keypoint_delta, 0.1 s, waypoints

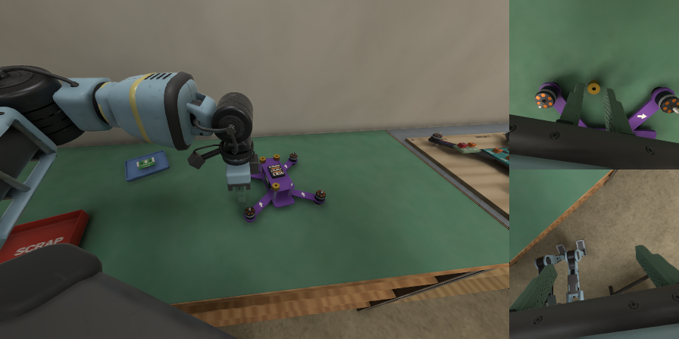R 394 177 21, 0 100 0, 95 0 -33, 110. L -36 350 281, 0 100 -1, -9 1 100, 27. Base. Head 19 44. Camera 382, 0 69 72, 100 0 0

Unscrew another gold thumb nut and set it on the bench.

R500500500 L501451500500499499500499499 B500500500 E497500
